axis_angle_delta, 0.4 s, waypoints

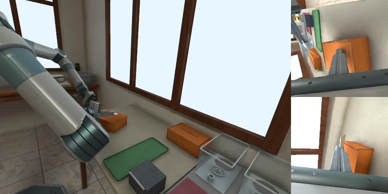R 530 -189 167, 93 18 -31, -30 -6 -95, 0. L 533 15 91, 7 -81 -58, -15 57 -81, 0. Base. Camera 72 -896 556, 70 64 -31, 69 -72 7

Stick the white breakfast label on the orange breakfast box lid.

right position: 3.4 9.7 -0.6; rotation: 0.00 0.01 1.00 4.0; gripper: 0.0
left position: -0.1 0.0 -0.5; rotation: 0.69 0.71 -0.10 0.7
base: 0.0 0.0 0.0
